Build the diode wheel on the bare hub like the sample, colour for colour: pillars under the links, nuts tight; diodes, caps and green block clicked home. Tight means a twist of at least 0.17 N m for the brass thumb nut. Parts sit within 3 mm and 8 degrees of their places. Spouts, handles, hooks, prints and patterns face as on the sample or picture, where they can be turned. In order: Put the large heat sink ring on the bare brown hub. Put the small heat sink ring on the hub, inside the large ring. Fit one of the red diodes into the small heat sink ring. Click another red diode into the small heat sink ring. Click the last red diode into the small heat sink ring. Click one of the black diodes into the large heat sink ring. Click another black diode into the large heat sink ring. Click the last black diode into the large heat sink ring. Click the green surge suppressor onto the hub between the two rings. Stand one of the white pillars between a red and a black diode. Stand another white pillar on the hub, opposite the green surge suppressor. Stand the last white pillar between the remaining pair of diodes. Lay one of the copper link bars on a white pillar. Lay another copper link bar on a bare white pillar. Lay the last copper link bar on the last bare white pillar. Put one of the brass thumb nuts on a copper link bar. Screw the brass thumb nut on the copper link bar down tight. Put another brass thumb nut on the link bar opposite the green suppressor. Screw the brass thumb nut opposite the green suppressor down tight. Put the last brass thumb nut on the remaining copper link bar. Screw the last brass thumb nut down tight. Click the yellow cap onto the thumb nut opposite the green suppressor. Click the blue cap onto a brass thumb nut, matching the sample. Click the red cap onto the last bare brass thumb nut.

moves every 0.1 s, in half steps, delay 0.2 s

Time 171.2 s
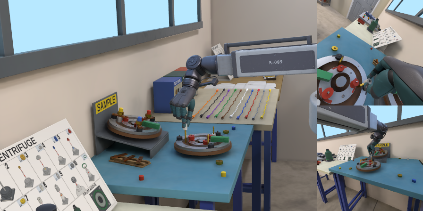C513 R521607650499600500441499419000t515535622i516561622m507533576r492529569l482531561e555555662

R498526501
R500534500
R500538500
R499536503
R499526503
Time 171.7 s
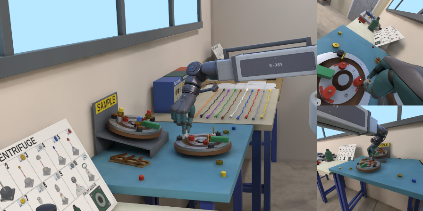C513 R521613650499600500441499419000t515535622i516561622m507533576r492529569l482531561e555560662

R498516501
R498510501
hold
hold
hold
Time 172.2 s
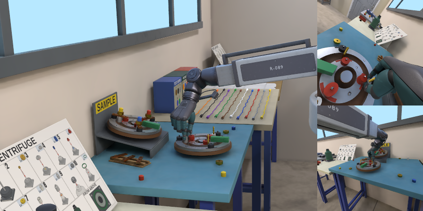C513 R521619650498600500441499419000t515535622i516561622m507533576r492529569l482531561e555565662

hold
R500502500
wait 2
R499500503t500505498i500497499r500500499l501500501
Rt500502500i500499500r500500499
Rt500499500i500501500r500500499l499500500
Rr500500499l499500500
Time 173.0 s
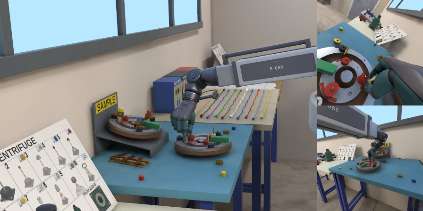C513 R521619650498600500441499419000t515535622i516561622m507533576r492529569l482531561e555565662

Rt500499500i500501500r499500500l501500500
Rt500499500r500500501l501500500
Rt500497500i499503501r500500501
Rt500494500i499506501m500501503r500500503l500501502
Rt500494500i499505501r500501503l500501504
Rm500501503r500502506l500501505
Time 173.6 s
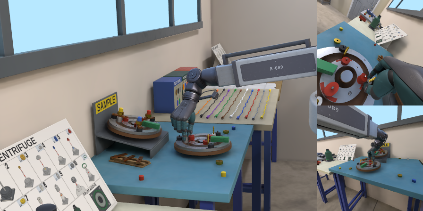C513 R521619650498600500441499419000t515533622i516563622m507533576r492529569l482530561e555565662

Rm500501504l500501504
Rm500502505r500501504l500501505
R498500501m500502506r500500503l500501505
R498494501m499503507
R499488503500502500500m499503507
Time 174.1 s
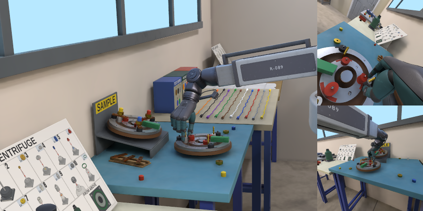C513 R521619650498600500441499419009t515527622i515568623m507534580r492531576l482532567e555565662

R495478510500506500500m500502506
R490468520500514500500m500500501
R481468540500526500500m500499499
R471472560500540500500m500499498
R461480582500554500500
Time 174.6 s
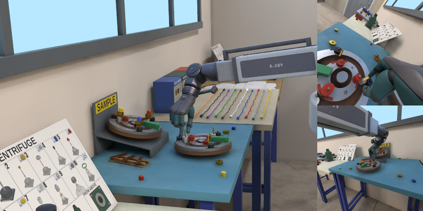C513 R519613653499600500435499424011t515527622i515568623m506537589r492531578l482532570e555561663

R456488596500564500500
R452494604503568501500
R451498602503570501500
R451500602500570500500
R452500604500570500500
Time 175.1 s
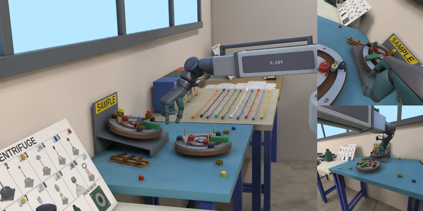C513 R508609677499600500405499470010t515527622i515568623m506536587r492531578l482532570e554557673

R450502605503570501500
R451502602503570501500
R451502602502570499500
R449500603502570499500
R449502603504570501500
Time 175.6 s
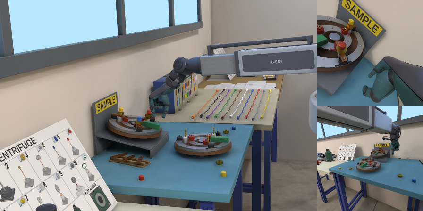C513 R495609705500600499406500535010t515527622i515568623m506536587r492531578l482532570e543557683

R450504605504570501500
R451508602502570499500
R452514600502568499500
R460522584502556499500
R468528565502544499500
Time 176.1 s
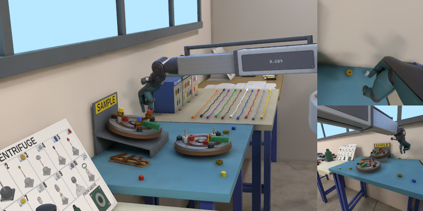C513 R481610733500600499447501585010t515527622i515568623m506536587r492531578l482532570e522558696

R478532543504530499500
R487534523502518499500
R495528510502508499500
R499518504
R498512501
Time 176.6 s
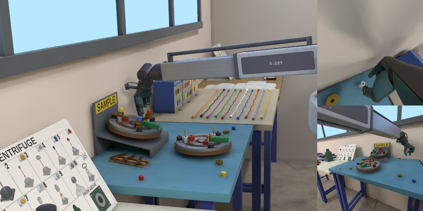C513 R475617746500600499475501597010t515527622i515568623m506536587r492531578l482532570e505565706

R498506501500500500500
R500502500
hold
hold
hold
hold
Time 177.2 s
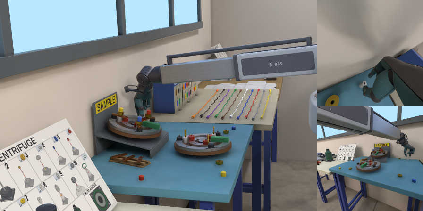C513 R475620747500600500476500597010t515527622i515568623m506536587r492531578l482532570e505568706

R500506500
R500512500
R500518500
R500522500
R500520500
R500516500
R500512500
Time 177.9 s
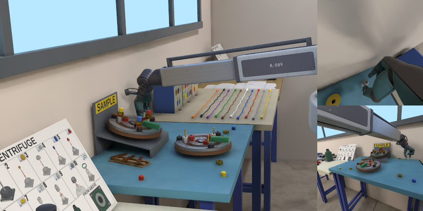C513 R475624747500600500476500597010t515527622i515568623m506536587r492531578l482532570e505571706

R500508500
hold
hold
hold
hold
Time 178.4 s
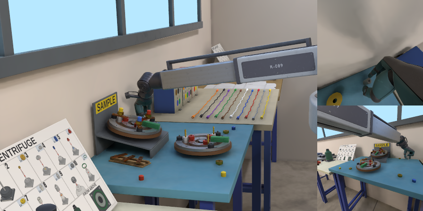C513 R475627747500600500476500597010t515527622i515568623m506536587r492531578l482532570e505573706

Rt500502500i500497500
Rt500505500i501494499
Rt500505500i501494499
Rt500505500i500497500
Rt500505500i500501500
Rt500505500
Rt500504500i500498500
Rt500505500i501495499
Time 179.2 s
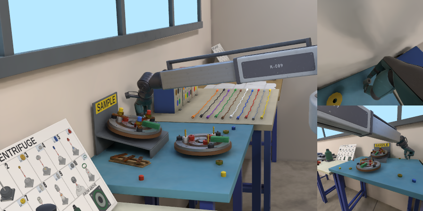C513 R475627747500600500476500597001t515533622i516563622m506536587r492531578l482532570e505573706

Rt500502499i500498500
Rt501507497i501494499m500499498r500500498l501500499
Rt501511495i501490498m500498496r500499496l501499496
Rt502512495i502488497m500498496r500499496l502499496
Rt502513495i502488497m500498496r500499496l502499496
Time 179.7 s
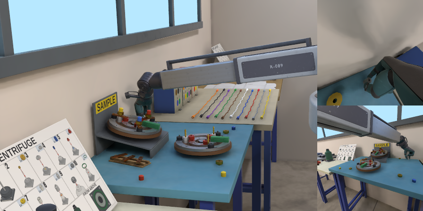C513 R475627747500600500476500597000t515537622i516563622m506536587r492531578l482532570e505573706

R498494501m500498496r500499496l502500496
R500488500m501498496r500499496l501499496
R499480498m501499496r500499496l501499496
R503470495500502500500m500499496r500499496l500499496
R508456485500504500500m500499496r500499496
